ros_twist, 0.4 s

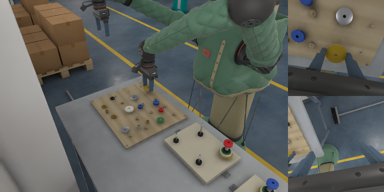R 646 -369 1090, 0 0 -100, 0 -100 0, 110. L 562 -37 874, 0 0 -100, 0 -100 0, 49. Camera 1048 765 1497, -40 -70 -59, -86 52 -3

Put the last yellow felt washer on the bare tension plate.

right_twist: {linear: {x: -0.002, y: 0.001, z: 0.001}, angular: {x: 0.00, y: 0.00, z: 0.00}}
right_gripper: {position: 0.110}
left_twist: {linear: {x: -0.010, y: 0.196, z: 0.100}, angular: {x: -0.01, y: 0.01, z: 0.14}}
left_gripper: {position: 0.045}
